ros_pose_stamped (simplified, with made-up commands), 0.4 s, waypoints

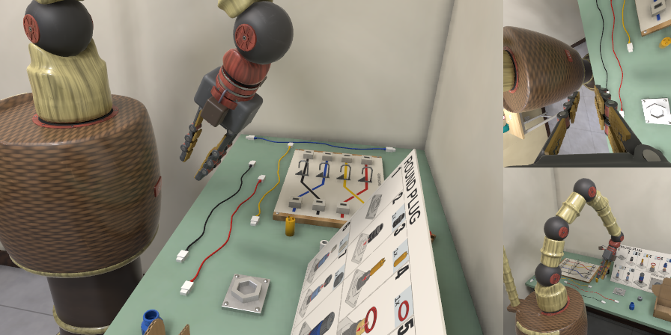R 339 -202 203, -43 32 -85, 79 -32 -52, 32. Camera 468 -887 531, -4 89 -45, 100 4 0
pose: {position: {x: 0.3387, y: -0.2019, z: 0.2031}, orientation: {x: -0.806, y: -0.523, z: 0.098, w: 0.259}}
gripper: {position: 0.0324}

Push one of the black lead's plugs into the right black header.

pose: {position: {x: 0.3177, y: -0.2032, z: 0.1462}, orientation: {x: -0.805, y: -0.541, z: 0.236, w: 0.058}}
